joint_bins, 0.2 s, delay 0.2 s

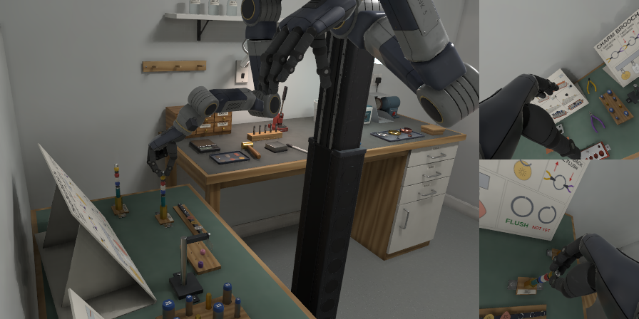R joints 80 -6 -104 95 -33 -71 51, 441 -99 163, 0 0 -100, 92 -40 0, 5, tips 15 36 125, 24 55 125, 7 57 126, -10 42 57, -22 41 52. L joints 87 68 -44 110 74 -103 6, 383 423 513, 0 0 -100, -100 0 0, 96, tips 15 12 123, 21 -106 124, 4 -106 125, -13 -107 122, -28 -104 102. Torso joints 818. Base. Camera 753 922 617, -45 -82 -36, -88 47 5

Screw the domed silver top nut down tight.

120 168 130 131 202 157 62 46 128 127 128 128 131 128 128 130 128 128 127 130 128 128 129 129 128 128 127 128 128 126 255 128 128 128 128 128 128 128 128 128 128 128 128 128 128 128 128 128 128 128
